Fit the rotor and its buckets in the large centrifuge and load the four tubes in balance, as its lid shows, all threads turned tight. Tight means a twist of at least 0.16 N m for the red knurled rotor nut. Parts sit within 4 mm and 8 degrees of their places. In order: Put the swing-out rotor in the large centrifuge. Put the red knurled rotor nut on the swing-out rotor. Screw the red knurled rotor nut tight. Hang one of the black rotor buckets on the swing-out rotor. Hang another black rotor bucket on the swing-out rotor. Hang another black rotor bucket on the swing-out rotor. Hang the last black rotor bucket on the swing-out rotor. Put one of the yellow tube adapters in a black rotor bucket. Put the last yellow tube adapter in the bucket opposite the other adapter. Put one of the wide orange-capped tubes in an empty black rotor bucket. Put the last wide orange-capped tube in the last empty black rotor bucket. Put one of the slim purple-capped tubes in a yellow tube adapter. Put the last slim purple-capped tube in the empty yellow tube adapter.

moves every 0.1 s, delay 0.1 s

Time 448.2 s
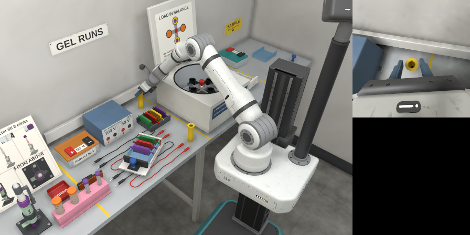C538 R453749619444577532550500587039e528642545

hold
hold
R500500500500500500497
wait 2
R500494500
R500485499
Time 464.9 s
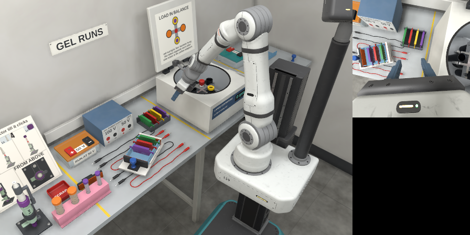C538 R502716563459588523547499588053e565598498

R462500458500488503500
R462501458500488503500
R461501458500488503500
R461501458501488504500
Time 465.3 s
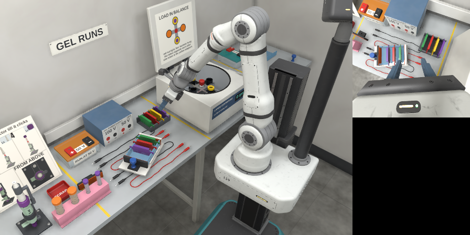C538 R485716545452586516531499595053e561598494

R461501458501489504500
R461502458500489503500
R461502458500488503500
R461502458499488504500
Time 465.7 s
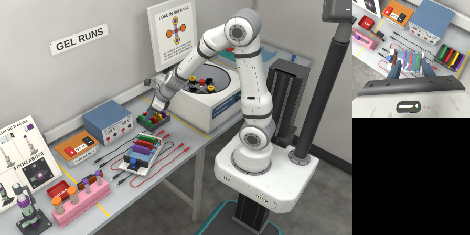C538 R469717527446584509515499599053e555599492

R461502458499488504500
R461502458500488503500
R461503458500489503500
R461503457499489503500
